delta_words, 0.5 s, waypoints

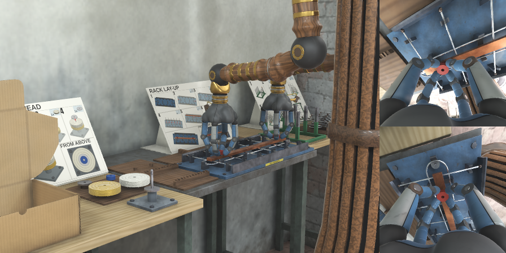R 365 485 2332, 0 100 0, -19 0 -98, 26, tips 0 -23 178, 23 -1 178, 1 23 179, -23 0 178. L 110 484 2050, 0 100 0, 37 0 93, 28, tips 0 24 179, 24 -1 179, 0 -23 179, -23 1 180. Base. Camera 1353, 0 19 98, 100 0 0

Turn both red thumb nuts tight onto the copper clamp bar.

R away 1 cw 56 close 18t500518489i474501484m499473483r526499484 L right 0 cw 53 close 19t500479489i473501484m501525485r528499483 B500500500
